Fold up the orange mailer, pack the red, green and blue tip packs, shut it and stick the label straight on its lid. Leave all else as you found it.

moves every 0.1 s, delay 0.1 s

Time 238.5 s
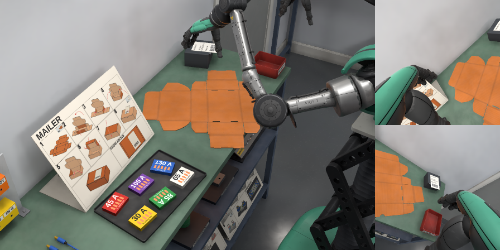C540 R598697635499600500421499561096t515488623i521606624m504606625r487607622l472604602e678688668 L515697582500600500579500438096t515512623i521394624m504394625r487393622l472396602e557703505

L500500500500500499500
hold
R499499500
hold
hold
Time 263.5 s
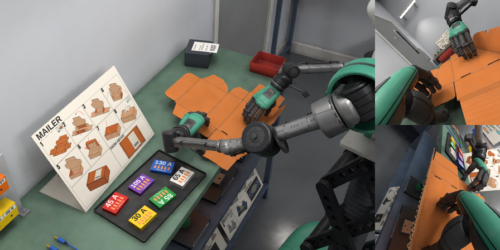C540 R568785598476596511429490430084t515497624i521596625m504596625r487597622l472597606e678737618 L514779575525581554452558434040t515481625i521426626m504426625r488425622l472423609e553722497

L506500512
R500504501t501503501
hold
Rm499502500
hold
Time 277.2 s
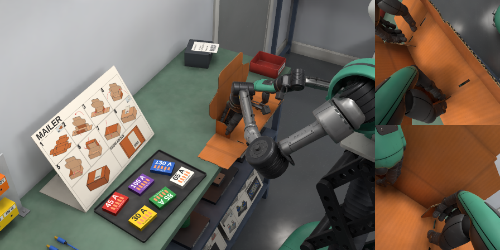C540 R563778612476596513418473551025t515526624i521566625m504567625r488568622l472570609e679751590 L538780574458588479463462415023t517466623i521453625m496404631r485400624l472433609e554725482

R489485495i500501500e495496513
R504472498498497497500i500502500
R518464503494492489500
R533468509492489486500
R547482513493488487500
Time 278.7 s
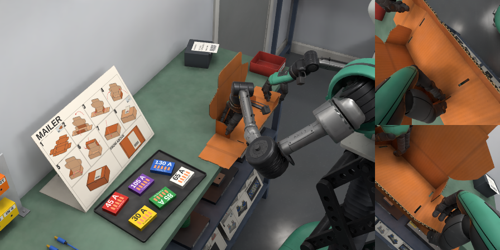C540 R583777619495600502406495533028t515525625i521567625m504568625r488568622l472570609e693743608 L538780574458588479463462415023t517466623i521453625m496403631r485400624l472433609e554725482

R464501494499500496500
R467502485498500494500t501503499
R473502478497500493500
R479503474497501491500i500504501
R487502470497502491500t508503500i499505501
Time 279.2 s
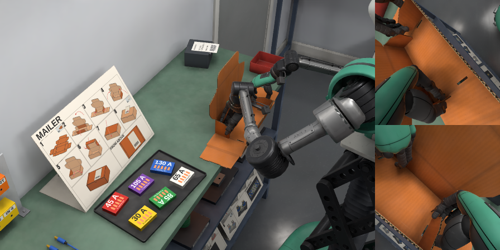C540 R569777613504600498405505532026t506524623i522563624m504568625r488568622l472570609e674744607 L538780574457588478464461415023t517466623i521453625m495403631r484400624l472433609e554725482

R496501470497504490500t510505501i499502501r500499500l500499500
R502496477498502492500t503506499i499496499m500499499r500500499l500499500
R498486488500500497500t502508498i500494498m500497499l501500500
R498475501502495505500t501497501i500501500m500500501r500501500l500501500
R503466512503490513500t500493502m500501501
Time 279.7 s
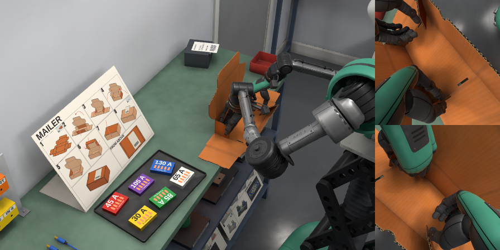C540 R567774602514599495407515534016t515533622i521563624m504566624r488568621l473569609e665744603 L537780574458588479463462415023t517466623i521453625m495403631r484400624l472433609e554725482

R507469515504489514500t500491503
R505482510t500495501
Rt500499500
R498501501499500500500t500501499 L501509499496501499500
hold
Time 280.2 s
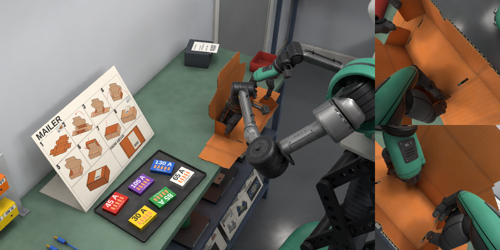C540 R568764606500600500403500523028t515525625i521567625m504567625r488568622l472570609e671744607 L537780574457588479464462415023t517466623i521453625m495403631r484400624l472433609e554725482

Rt500501500
R500501502500500500500
hold
R506500511498500501500t500494500i500506500m500506500r500506500l500506500 L501509499499501498500
R518499529494499501500t500489500i500512500m500512500r500511500l500510500 L500508498502502496500
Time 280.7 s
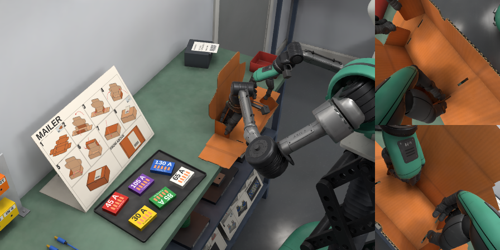C540 R568764606500600500403500523026t515526625i521567625m504567625r488568622l472570609e672744607 L537780574457588479463462415023t517466623i521453625m495403631r484400624l472433609e554725482

R529499545491498501500t500484500i500516500m500516500r500516500l500516500 L500507498505503495500
R533499551490497502500t500482500i500518500m500518500r500517500l500516499 L500505498507503495500
R533499550489498502500t500483500i500516500m500516500r500516500l500514498 L500504498508503495500
R533500549489498502500i500511500r500511500l500508498 L499503498509503495500m500495498r503496498
R532505542487501506500l500505498 L499503498507503496500m500501499
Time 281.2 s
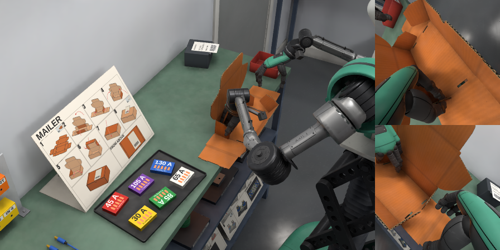C540 R583763627497599484402500520073t515503625i521591626m504591626r487591622l472593608e686740614 L538780574463593492457476413029t517466623i521453624m495391629r485399624l472433609e555725476

R531515530482506511500 Lm500503500r502495498
R531524520478511515500
R531527517477513517500
R531528517477513517500
R530528517477513517500
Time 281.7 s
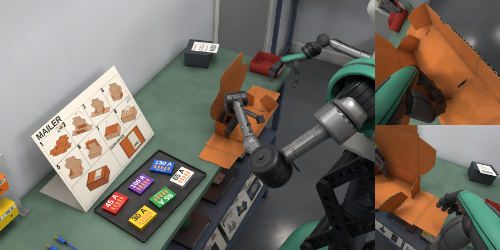C540 R597772640471585456407487535080t515500625i521594626m504594625r487595622l473594608e702740609 L538780573465594498455481413028t517465623i521453625m496391628r486396623l472433609e555724472

R524523513482510514500
R513512506491506507500
R503503501497502502500
hold
hold
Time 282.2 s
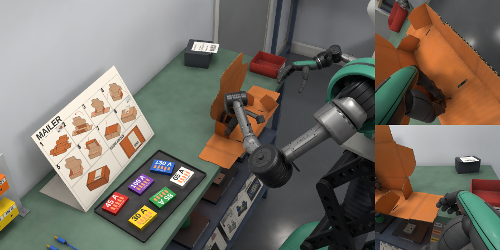C540 R605778643453569445415481549080t515500625i521594626m504594625r487595622l473594608e706744600 L538780573465594498455481413028t517465623i521453625m497391628r486396623l472433609e555724473

L500503500
hold
R498500500
L500503500500500499500
hold
hold
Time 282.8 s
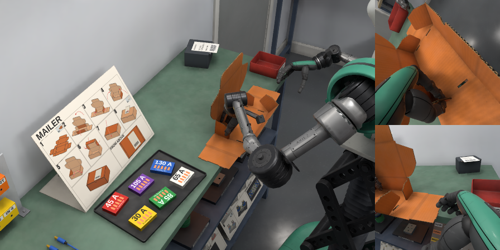C540 R605778643454569445415481548080t515500625i521594626m504594625r487595622l473594608e706744600 L538780573466594498455482412028t517465623i521453625m497391628r486396623l472433609e555724473

Lm507492496r502503499
Lm508484495
Lm507484495
Lm503485494r500503500
Lm501486492
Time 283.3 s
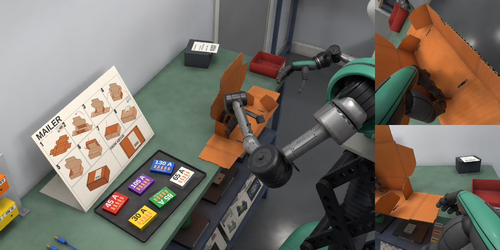C540 R605778643454569445415481548080t515500625i521594626m504594625r487595622l473594608e706744600 L538780573466594498455482412036t517465623i521453625m504376623r488399622l472433609e555724472

Lm500486491
Lm500486491
Lm500487490
hold
hold
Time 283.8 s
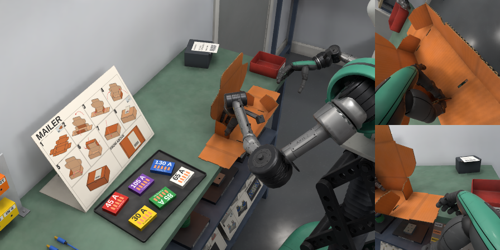C540 R605778643454569445415481548080t515500625i521594626m504594625r487595622l473594608e706744600 L538780573466594498455482412045t517465623i521453625m505356611r487401622l472433609e555724472

R505512500490504506500 L501507501491498504500
R509525500480508512500 L501510503483495509500
R511535499473510515500 L502511504480494511500
R507534498474510515500 L501512503482494510500
R498533493478509512500 L500511501488496506500
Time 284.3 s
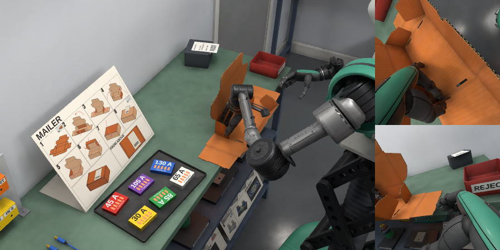C540 R608787642438544435423483561080t515500625i521594626m504594625r487595622l473594608e702747594 L538781574457588479464462415050t517466623i521453624m503349604r487401622l472433609e555725481

R490529487484507508500 Li499511495m503497498
R484518482491503504500 Lm505499500
R483507479497501501500 Lm507501502
R485498480 Lm508504504
R488491484501500499500e510501488 Lm509502502
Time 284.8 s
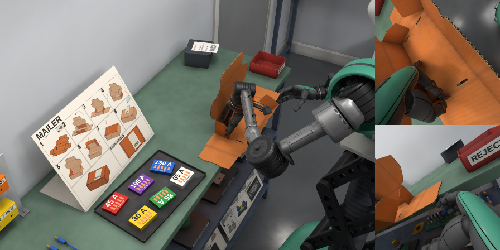C540 R603795635430524433429488570080t515500625i521594626m504594625r487595622l473594608e692751588 L538781574455586476467459415053t518466623i522452625m503344599r487401622l472433609e555726483

R492482492505499497500e517498494 Li497509496m510500499
R494473498510497495500e523496500
R495465500517495491500e527493506
R493462499522493488500
R491462497524489485500
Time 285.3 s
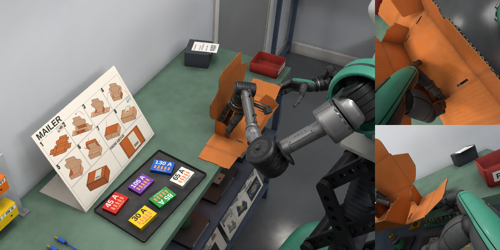C540 R599784630436542436425483564079t515500625i521594626m504594625r487595622l473594608e701750586 L538781574455586475468458415053t516465623i520451625m504344598r487401622l472433609e555726484

R488465495524486484500
R486467494524485484500 Lm499504504
R485470491524487485500 Lm498507507
R484477482525497489500 Lm499511512
R482483474527508495500i501502499e503505486 Lm501509511
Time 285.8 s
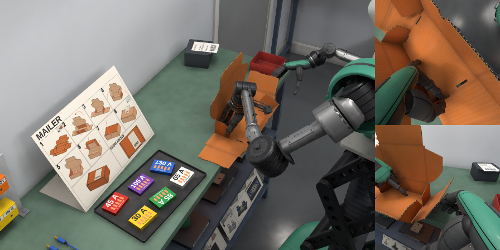C540 R595768627465580452409484539079t515500625i520593626m504594625r487595622l473594608e708742602 L538781574455586475467458415053t516465623i520450625m503343597r487401622l472433609e555726484

R482489469527516502500i502502499e501517456 Lm503507509
R483494471525519507500e496522434 Li500508497m505507508
R485502473523520511500e495518417
R487507477520520513500e493509410
R492507485513513509500
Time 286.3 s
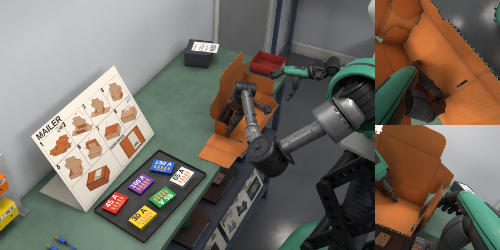C540 R587765615451587501425458552080t515500625i522595625m504594625r487595622l473594608e708748581 L538781575455586476467458415053t516464623i520450626m502343598r487401622l472433609e555726484

R496505494
R498504500501501500500i500501501
Ri500500501
hold
hold
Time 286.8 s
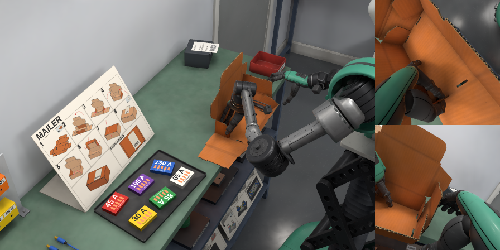C540 R586766613447584512433449554081t515500625i521596625m504594625r487595622l473594608e706749564 L538781574455586475467458415053t516464623i520449626m502343597r487401622l472433609e555726484

Ri500498500
hold
R498503502i500498500
Ri500498500
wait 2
Re504500508
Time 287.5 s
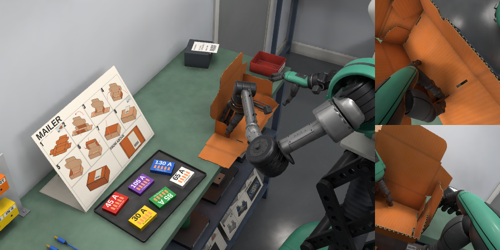C540 R586767613447584512433450554080t515500625i521594625m504594625r487595622l472594607e706749564 L538781574455586475467458415053t516464623i520449626m502343597r487401622l472433609e555726484

Re509499522
R499501501e512497534
Re512495539
Re511494540
Ri501499501e509492541
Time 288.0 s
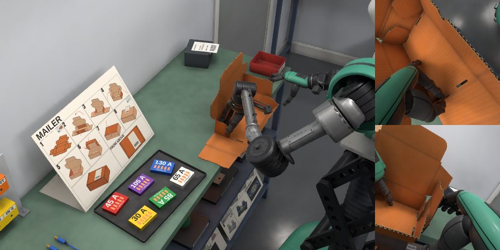C540 R586767613447584512433450554080t515500625i521594625m504594625r487595622l472594607e710748575 L538781575455586475467458415053t516464623i520449626m502343597r487401622l472433609e555726484

R496503497501502503500e504497515
R492504490504507510500e496505464
R489506484507511515500e486508420
R484505487506508511500e482506438
R478501496504501505500e482506489
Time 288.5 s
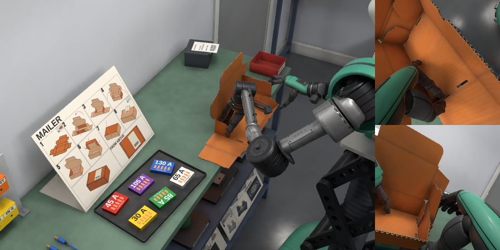C540 R583768609438575523446438557079t515500625i521594626m504594625r487595622l472594607e710748570 L538781575455586476467459415052t516464623i520449626m503344598r487401622l472433609e555726484

R473497504504494500500e485507534
R473496505505489495500t500501500i501501500r500497500l500499500
R474497503505491487500t500507501i501499500m500498500r500495500l500498501
R476501501504496477500t501508501
R479505501502500470500
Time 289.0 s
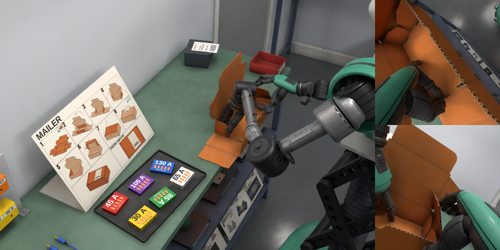C540 R572766610442578523436439547080t514499625i520594626m504593625r488591622l473591609e702750581 L538781575455586476467459415052t516464623i520449626m503344598r487401622l472433609e555726484

R483508502498501467500m500499500
R487510504494502469500
R490511504493503473500
R493510503494502481500l500499500
hold
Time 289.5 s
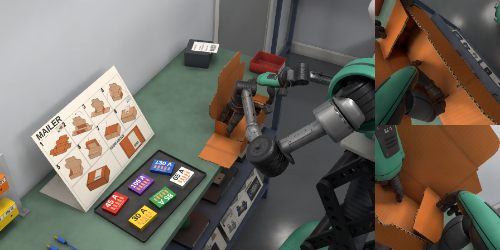C540 R568770611485597520418477552079t513499624i521594626m504592625r488590622l472592608e680750593 L538781575455586475467458415052t516464623i520449626m502344598r487401622l472433609e555726484

Rt502506501
Rm500501501
Rt501505501i500499500
Rt501509501i500498501m500500501 Lt499508501i501502499m503534524r500503500l500494500
R498510501t502515501i500495501m500498501 L498510497m502556527r500509500
R498512501t502516501i500494501 L498508497495500501500m503558526r500511500
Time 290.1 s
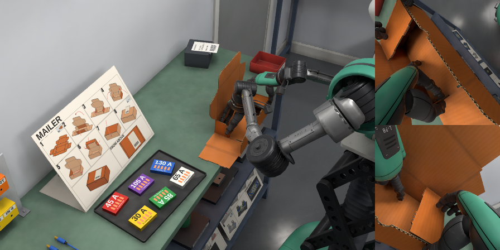C540 R568770611487597519417479552079t514499625i521594626m504592625r488590622l473591608e676750593 L539781575455586476467459415054t516467623i521449626m501347600r487403622l472430609e555726484

Rt502517500i500493500 L495506496495499502500t500505501i501500500m505547521r500511500
Rt502518500m500497500 L496505496496499501500t500505501i500499501m506523508r500512500
R497511502t502519501i500491501m501496501 L497501498m503506502r500512500
Rt502520501 L499499497498500500500t500503500m502509501r500512500
Rt503521500i500490501m501495501 L500497496m502513501r500505500
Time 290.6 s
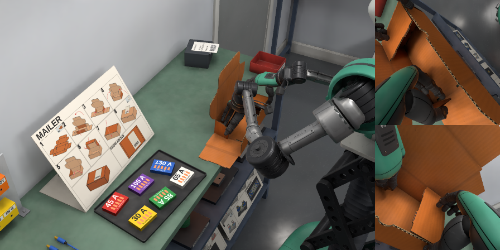C540 R567770611487597519417478552078t513501625i521595626m503593624r488590622l473591608e676750593 L538780574455586476467459415037t515476625i521450626m503398625r487421622l472427609e555726483

Rt503520499i500488500m500492500r500498500 L500493495499500499500m501513501r500505500
Rt503521499i500487501 L500486495502500497500m500512500r500504500
Rt503522499i500486501m500491500l500499501 L498479496505499494500m500512500
Rt503523498i500485501m500490500r500499500 L497476497507499490500m500512500
Rt502520499i500486501r500499500l500498501 L495476496510500486500m500512500
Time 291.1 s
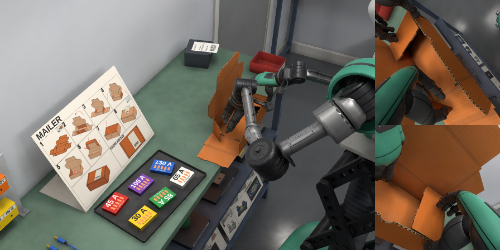C540 R567770611487597519417478552074t513505625i521595625m504594624r488588622l472591609e676750593 L539773571459589480466464413028t515477625i521450626m504418625r487429622l472427609e554724479

Rt502517500i500488501m501491501 L494480494515500481500t500498500i500490501m500502500r500502500l500503500
Rt502511500i500490501m501493501 L492485492518496479500t500500499i500481501m500506500r500500499l501500500
Rt501507500i500493501m501495501 L491492488516487480500t500501500r500499500l500499500
Rt501505500i500494501 L490497485512478483500t500501500i500487499r500499500l500499500
Rt501504500i500495501 L490499483509472484500
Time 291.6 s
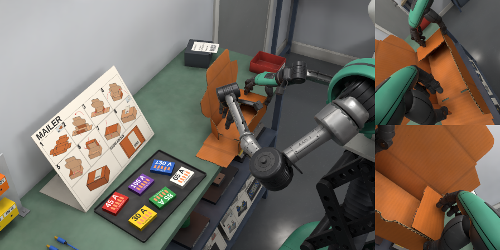C540 R567770611486597519417478552073t514506625i521594625m504593625r488588622l472589609e676750593 L537765568489599501470498405031t515477624i521433627m504428626r487429621l473427609e555720466

L491500482507471485500
Ri500495500r500499500 L491500481507471485500
L492501482508471485500
L491501484508471486500
Rt501504500r500499500l500499500 L491503487509471488500
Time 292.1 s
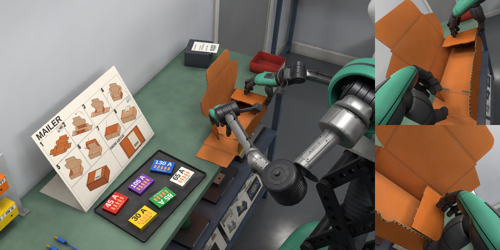C540 R567770611486597519417478552073t514505625i521594625m504593624r488587622l472589609e676750593 L534765559512598516521513403032t515477624i521430625m504429626r487429622l472427609e560716450

Rt501503500i500496501 L491505492510471491500
Rt501502500i500497501m500497501 L492507496511471492500
Rt501501500 L492507499511470492500
Rt501500500 L492509501511470493500
Rt501501500i500497500 L488513506511469495500
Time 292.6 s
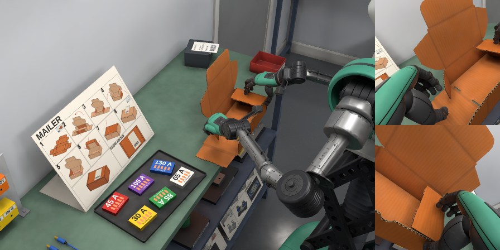C540 R567770611486597519417478552074t515504625i521594625m504593625r488586622l472588609e676750593 L530767556513591540567521429032t515477624i521430625m504429626r487429622l472427609e568716441

Rt500502500 L486520511510470497500
Rt500503500 L487529514508474500500
Rt500502500m501496501 L492533513504480502500
L496522508501489502500
Rt500501500 L498509504
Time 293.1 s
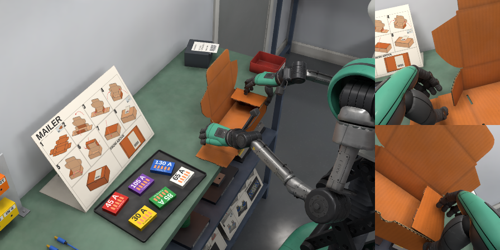C540 R567770611486597519417478552074t515504624i521594625m503592624r488586622l472588609e676750593 L525776560496584554590527465032t515477624i521429625m504429626r487429622l472427609e593742453

Rm500497501
Rt501500500
Ri500498500
hold
Rr500499500 L499501502
Rl500499500 L499501502
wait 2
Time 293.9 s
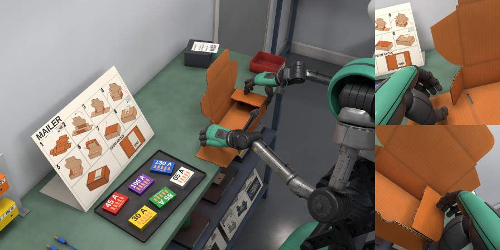C540 R567770611486597519417478552075t515504624i521594625m504592624r488585622l473587609e676750593 L524778561493584554591528468032t515477624i521429625m504429626r487429622l472427609e596744456

L509500511491501502500t500498500i500501500m500502500r500501500l500501500
L518500521482501504500t500497500m500501500r500503500l500503500
L527499526476502506500t501489498i500505499m500503499
L529500524474502506500t500498500i500501500m500501500
L526501527476501508500t501492498i500505499m500503499r500505500l500504500
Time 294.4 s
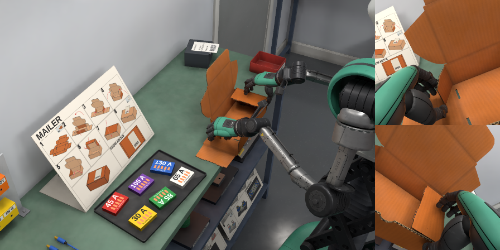C540 R567770611486597519417478552075t515503624i521594625m504592624r488585622l473587609e676750593 L532779567489594533588524460024t515471624i521432625m504431625r487432622l472430609e597748464

L518501532482500511500t501488497i500507499m500505499r500501500l501500500
L507502533491500512500t500503501i500501500m500501500r500499500l500499500e498505532
L497502530500500511500i500498501
L494496522503500509500i500495501
L497488514503501505500i500496501
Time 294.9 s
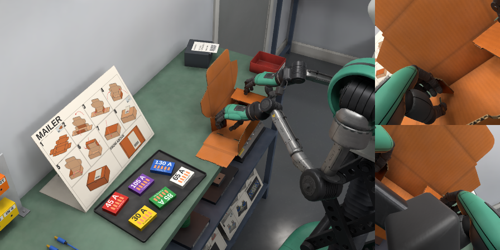C540 R567770611486597519417478552075t515503624i521594625m504592624r488585622l473587609e676750593 L536779581472595514584532456022t516471624i521435625m504433625r487432622l472430609e596751481

L503474500499504497500
L507466485495507490500i500497501
L508469467492510487500
L507481455491511487500i500499500
L507493447492511489500i500502499
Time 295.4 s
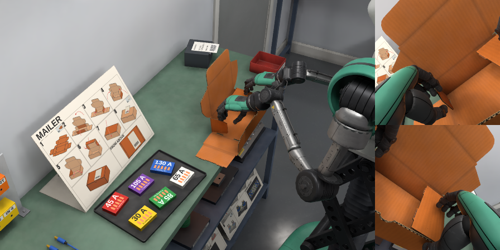C540 R567770612486597519417478552075t515503624i521594625m504592624r488585622l473587609e676750593 L539766574482598512582521446026t515473625i521431626m504433625r487432622l472430609e593750479

L508502449493510490500
L510516461494507493500
L509528477496503495500
L500530494
L490524506
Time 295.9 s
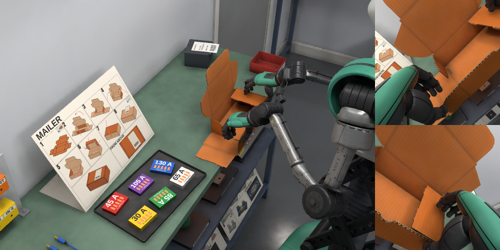C540 R567770611487597519417478552075t515503624i521594625m503592624r488585622l473587609e676750593 L544771555495600504576507436026t515473625i521433625m504433625r487432622l472430609e593745460

Rt500499500m501499501r500506500l500503499 L482513518499500499500
Rt500501500m500496501r500501500l500505499 L479507525498500498500
Rt499500500m500499501r500506500 L483502532497500497500
Rl500504499 L490501535497500496500t500499499
Rm501497501r500497500l500495501 L502501536496500495500
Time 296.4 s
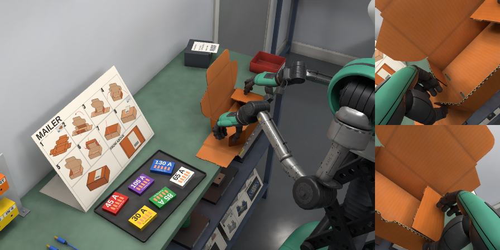C540 R567770611487597519417478552075t515503624i521594625m503593624r488590622l472592608e676750593 L537778565499600501576501435027t514475625i521433625m504433625r487432622l472430609e589747470

Rm501499501r500501500l500501500 L512502534494499493500
Rt501500500 L519502528493498492500t502498500
L521499522493498491500
L518491515t502497500i500501500m500501500
L512481508499502499500t502494499i500504500m500502500
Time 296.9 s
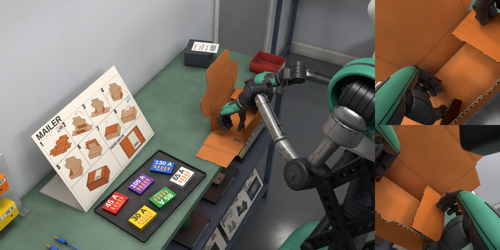C540 R567770611486597519417478552075t515503624i521594625m504593624r488591622l472593608e676750593 L545778578512599491577485438024t514472624i521433625m504433625r487432622l472430609e585748489

L502470497506507507500t501496499i500503500m500501500
L494465488510511511500t500499500i500501500
L494475488508509509500t500506501i500497500m500498500e494497471
L496489494
Rt500499500i500497501 L498499500
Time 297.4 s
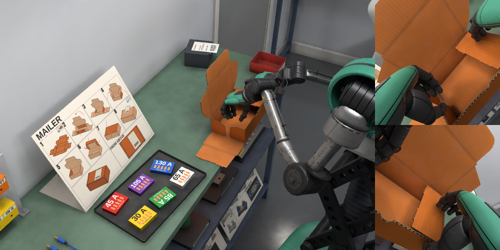C540 R567770611487597519417478552076t515503624i521595625m504593624r488592622l472593608e676750593 L545765576500600500570500428022t515471624i521434625m504434625r487432622l472430609e584747483

Ri500496501
Ri500495501m501498502
hold
Ri500494501m501497502
L498501500
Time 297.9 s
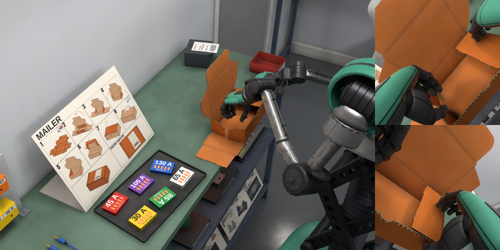C540 R567770612486597519418478552076t515502624i521594625m504592625r488592622l472593608e676750593 L545765576500600500570500428026t515474624i521433625m504433625r487432622l472430609e583747482

Ri500494501 L498501500
L498501500
Ri500494500
hold
Ri499493500
Rm500498502 L494501489502498499500t500506500i500494500m500494500r500494500l500494500
L484501469506494497500t500507500i500493500m500493500r500493500l500493500
